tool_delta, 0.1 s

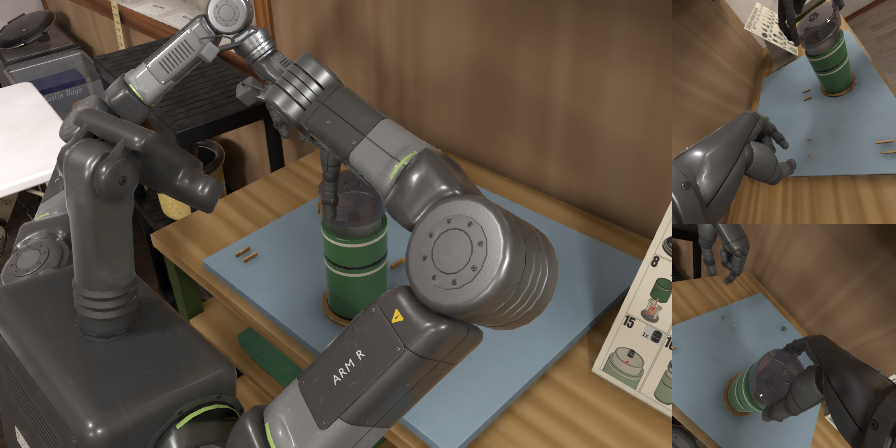R -10 517 786, -2 100 2, 55 -1 83, 89, tips 15 -5 125, 24 100 126, 6 98 126, -10 43 56, -22 42 51. L -106 559 1042, 0 100 0, -90 0 43, 9, tips 15 -30 124, 15 -64 126, 6 -43 74, -10 -40 66, -21 -39 59. Base. Camera 745, -4 59 81, 100 6 0

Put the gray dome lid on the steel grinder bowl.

R500500502500500500485t500520502i499491502m500485500r500499501l500500500 L500500500500500500501t501500500i500500500m500500500r500500500l500500500 B500500500
